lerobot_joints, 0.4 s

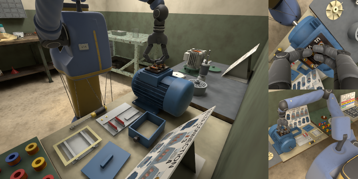R joints 126 3 -106 99 -71 34 137, 651 182 265, -1 0 -100, 65 76 -1, 2, tips 0 -14 159, 15 8 158, -15 13 159. Torso joints 506. Camera 1154 -418 534, -65 57 -51, 65 76 2
{"j1.pos": 126.3, "j2.pos": 3.4, "j3.pos": -105.8, "j4.pos": 98.9, "j5.pos": -71.0, "j6.pos": 33.9, "j7.pos": 136.7, "grip.pos": 1, "thumb_x.pos": 0.0, "thumb_y.pos": -14.2, "thumb_z.pos": 159.1, "index_x.pos": 15.2, "index_y.pos": 7.6, "index_z.pos": 158.1, "middle_x.pos": -15.2, "middle_y.pos": 12.9, "middle_z.pos": 159.3, "t1.pos": 505.8}

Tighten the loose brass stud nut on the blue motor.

{"j1.pos": 130.0, "j2.pos": 3.1, "j3.pos": -110.0, "j4.pos": 100.6, "j5.pos": -65.1, "j6.pos": 36.1, "j7.pos": 95.9, "grip.pos": 5, "thumb_x.pos": 0.0, "thumb_y.pos": -16.4, "thumb_z.pos": 158.7, "index_x.pos": 15.2, "index_y.pos": 14.1, "index_z.pos": 159.7, "middle_x.pos": -15.2, "middle_y.pos": 15.0, "middle_z.pos": 159.4, "t1.pos": 506.6}
